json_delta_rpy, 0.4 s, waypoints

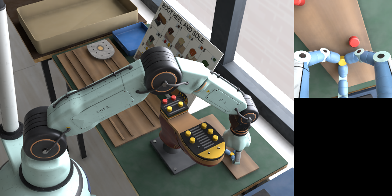R 554 -192 806, 1 0 -100, 54 -84 1, 11, tips 0 -15 131, 11 6 131, -12 7 131. Base. Camera -129 -738 1947, 35 60 -72, 86 -50 1

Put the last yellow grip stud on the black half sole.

{"arm": {"position": {"x": 0.0, "y": 0.0, "z": 9.1}, "rotation": {"roll": 0.0, "pitch": 0.1, "yaw": 0.0}, "grip": 0.00, "thumb": {"thumb_x": 0.0, "thumb_y": 5.0, "thumb_z": -2.0}, "index": {"index_x": -7.7, "index_y": -4.2, "index_z": -4.8}, "middle": {"middle_x": 7.0, "middle_y": -4.0, "middle_z": -3.9}}, "base": {"forward": -0.1, "left": 0.0, "turn_left": 0.0}}
